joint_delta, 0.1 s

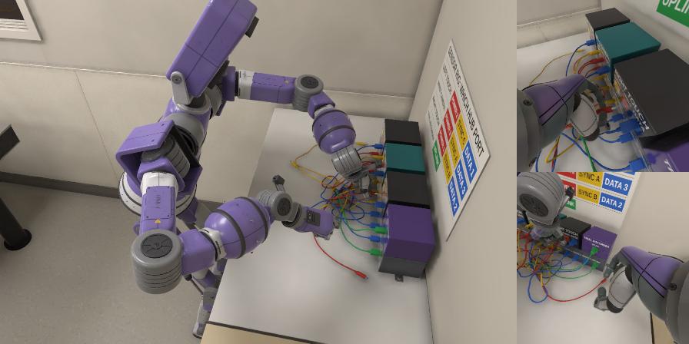R joints 131 75 -117 132 -120 45 -107, 447 -179 193, 2 34 -94, 100 6 5, 12, tips 17 28 107, 17 66 108, 7 43 74, -10 40 66. L joints 105 13 -97 79 58 -96 167, 593 48 111, 39 -22 -89, 0 -97 24, 0, tips 18 -35 106, 22 -55 108, 6 -45 61, -10 -43 54. Torso joints 470. Base. Camera 446 -852 1041, -17 70 -69, 98 20 -3

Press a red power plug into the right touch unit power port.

R500500500499500500500501t500500500i500500500m500500500r500500500 L500486507454522501452499t501490494i499510494m500500501r500500501 B500500500
